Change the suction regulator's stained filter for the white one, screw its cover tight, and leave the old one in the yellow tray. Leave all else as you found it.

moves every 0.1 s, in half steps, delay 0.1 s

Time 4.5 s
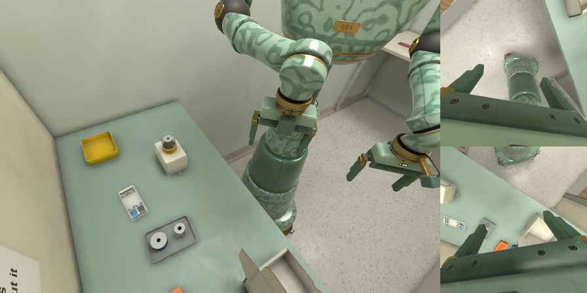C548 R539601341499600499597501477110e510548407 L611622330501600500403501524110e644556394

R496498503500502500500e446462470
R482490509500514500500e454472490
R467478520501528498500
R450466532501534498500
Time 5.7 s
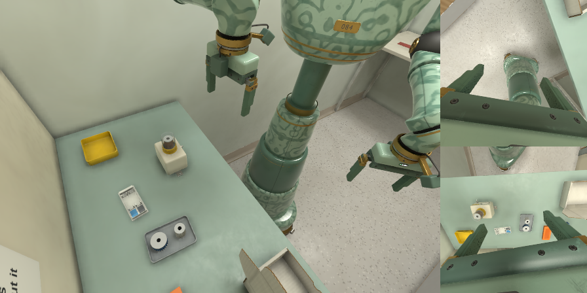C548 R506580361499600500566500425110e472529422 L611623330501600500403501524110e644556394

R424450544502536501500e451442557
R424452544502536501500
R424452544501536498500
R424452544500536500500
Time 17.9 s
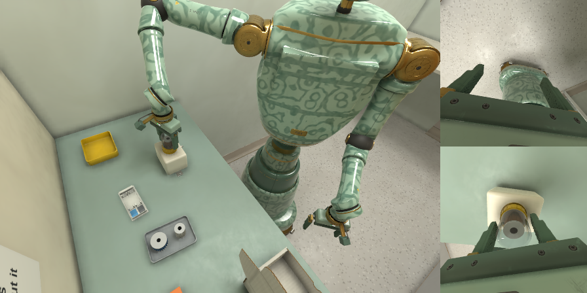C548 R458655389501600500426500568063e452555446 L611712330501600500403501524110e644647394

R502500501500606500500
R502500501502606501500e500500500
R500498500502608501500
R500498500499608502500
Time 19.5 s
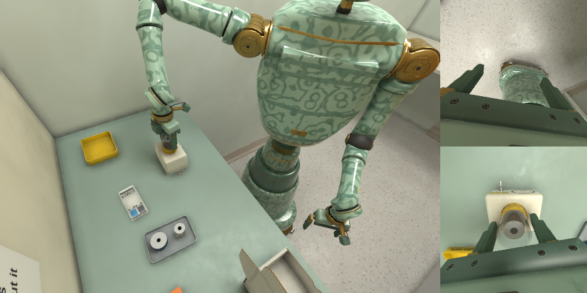C548 R458655389500600500564500423063e453549440 L611712330501600499403501524110e644647394

R502500501499606502500
R500498500500608500500
R500498500500608500500
R499500502500598500500
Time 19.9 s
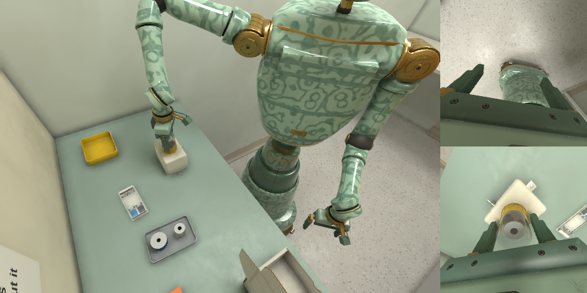C548 R458655389500600500487500401063e454547437 L611712330501600499403501524110e644647394

R500500500500560500500
R500498500500520500500
hold
R502500501500500500500
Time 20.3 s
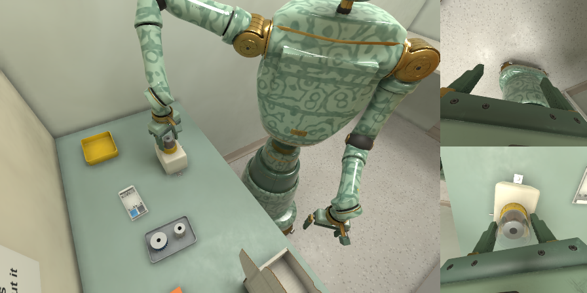C548 R458655389500600501443501418063e454545435 L611712330501600499403501524110e644647394

hold
hold
R500498500500500500460
R500498500500500500460
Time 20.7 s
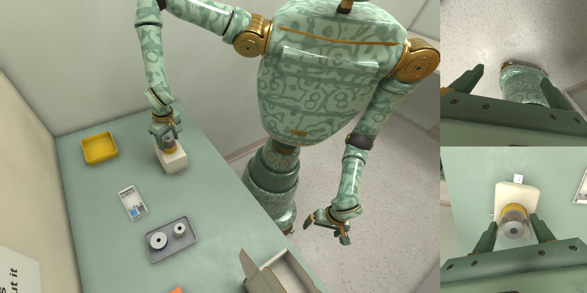C548 R458655389500600501443501418063e454545435 L611712330501600500403501524110e644647394

R500498500500500500460
R499498502500500500490
R499498502500492500490
R499498502500454500490
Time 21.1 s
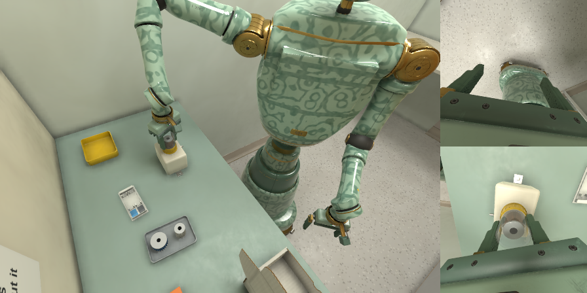C548 R458655389500600501443501418050e454545435 L611712330501600500403501524110e644647394

R500498500500414500500
R502498501500396500500
R502498501498394499500
R502498501498392499500
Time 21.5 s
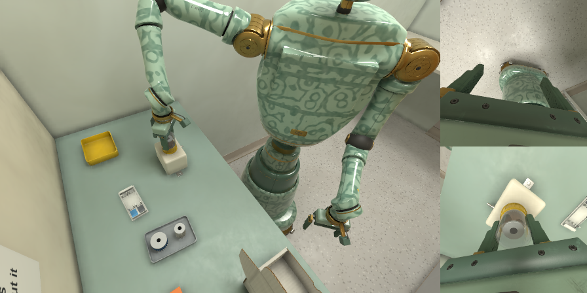C548 R458655389499600501494501400049e454547437 L611712330501600500403501524110e644647394

R501498503500392500500
R501498503501394498500
R501498503501394498500
R501498503499392497500
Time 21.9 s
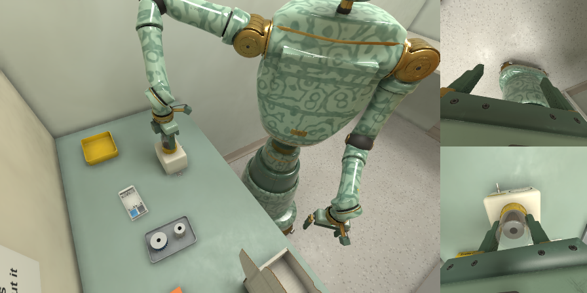C548 R458655389499600500569501427049e453549440 L611712330501600500403501524110e644647394

R501498503501392498500
R501498503501394498500
R501498503501394498500
R501498503501394498500
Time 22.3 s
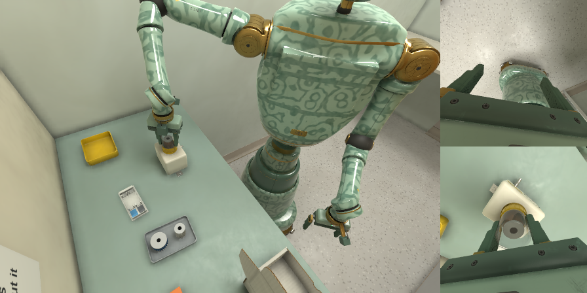C548 R458655389499600499600501501049e453551442 L611712330501600500403501524110e644647394

R501498503501394498500
R501498503501392498500
R501498503501392498500
R501498503501394498500
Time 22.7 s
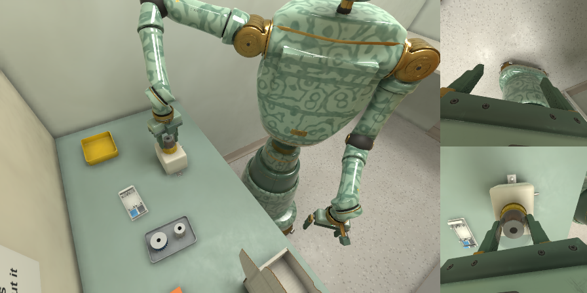C548 R458655389499600499568501574049e453553444 L611712330501600500403501524110e644647394

R501498503501394498500
R501496503503394499500
R501496503503392499500
R501496503503392499500
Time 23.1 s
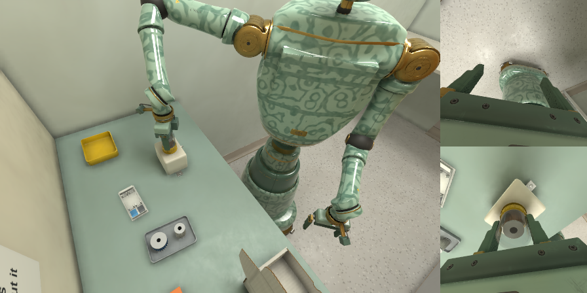C548 R459655389500600499493501600049e453554445 L611712330501600500403501524110e644647394

R499496502501394498500
R499496502501394498500
R499496502500392500500
R499496502500392500500
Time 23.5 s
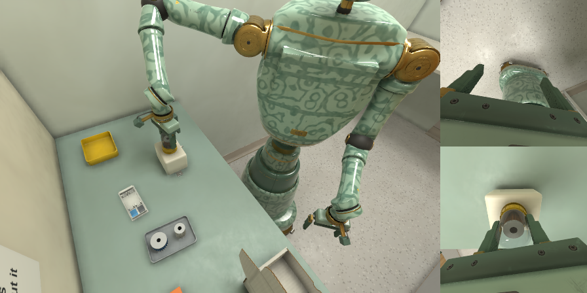C548 R459654389500600500422501563049e452555446 L611712330501600500403501524110e644647394

R500496500500400500500
R500496500500438500500
hold
hold
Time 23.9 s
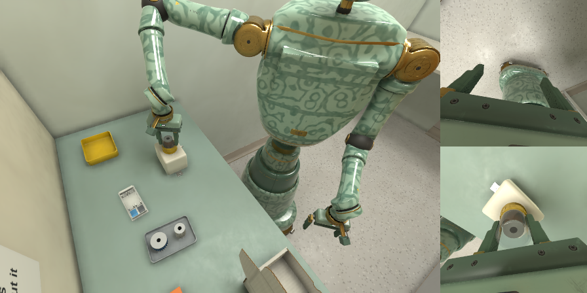C548 R458654389500600500400500501049e452556447 L611712330501600499403501524110e644647394

hold
R502496501500500500514
hold
hold
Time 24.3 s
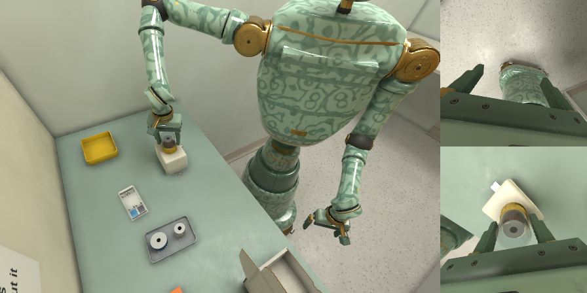C548 R458654389500600500400500499063e452556447 L611712330501600499403501524110e644647394

hold
R500500500500524500500
R500500500502568501500
R500500500502598501500
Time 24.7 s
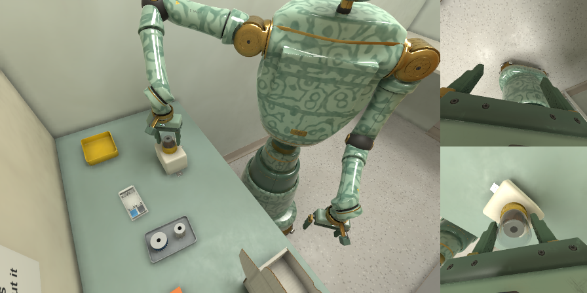C548 R458654389500600500401500514063e452556447 L611712330501600500403501524110e644647394

R502500501500606500500
R501500503500606500500
R500498500500606500500
R500498500500608500500
